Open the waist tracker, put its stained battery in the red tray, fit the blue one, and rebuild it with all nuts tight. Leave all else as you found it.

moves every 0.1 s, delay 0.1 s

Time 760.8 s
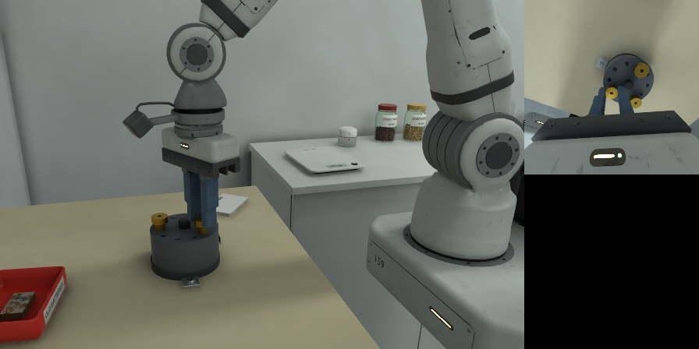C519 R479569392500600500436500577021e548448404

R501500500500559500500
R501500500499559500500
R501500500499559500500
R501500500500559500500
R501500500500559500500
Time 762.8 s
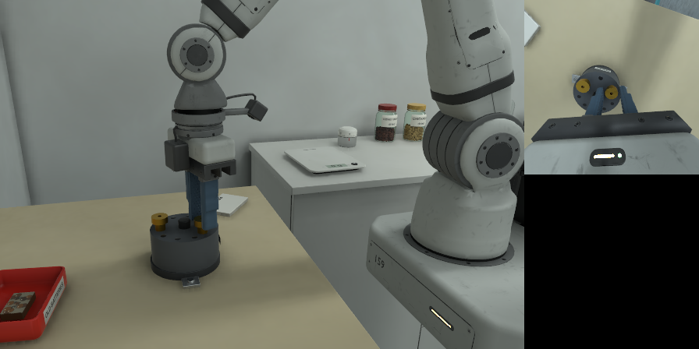C519 R480569393500600500561500421029e548448404

R500500500500445500500
R500500500500442500500
R500500500500441500500
R500500500500441500500
R500500500500441500500
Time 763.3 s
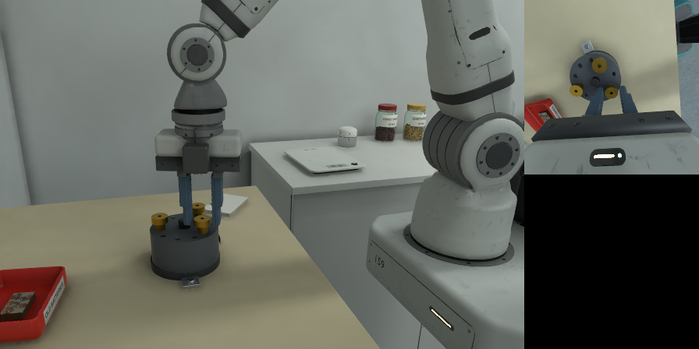C519 R480569393500600500600500509029e548448404

R500500500500441500500
R500500500500441500500
R500499500500441500500
R501499500501441500500
R500500500501441500500
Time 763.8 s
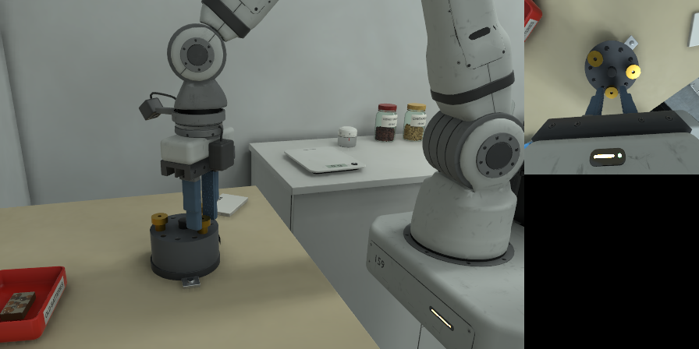C519 R480569393500600500536500593029e548448404

R500500500500441500500
R500500500500441500500
R500500500500441500500
R500500500500441500500
R500500500501441500500
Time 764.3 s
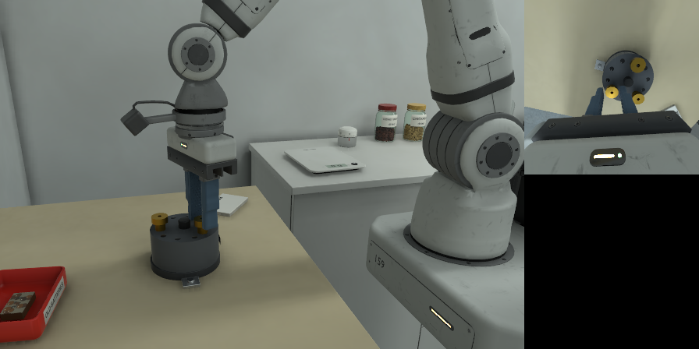C519 R480569392500600500432500573029e548448404

R500500500501441500500
R500499500500441500500
R500500500500441500500
R501500500500441500500
R501500500500441500500
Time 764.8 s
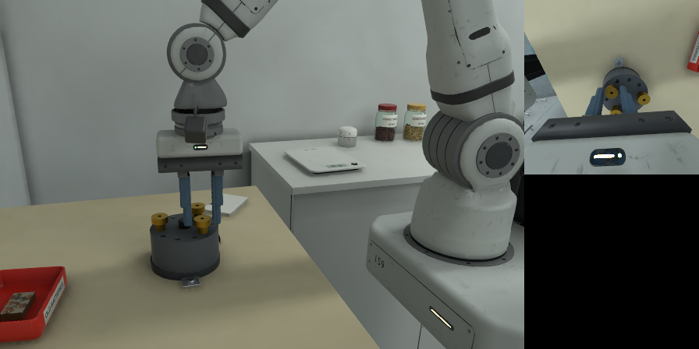C519 R480569393500600500404500471029e548448404

R500499501500443500500
R500500500500449500500
R500500500500459500500
R500500500500476500500
hold
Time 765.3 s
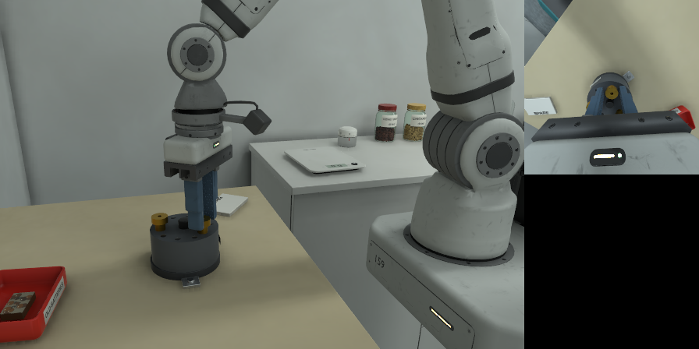C519 R480569392500600500470500405029e548448404

hold
hold
R500500500500500500485
hold
hold
hold
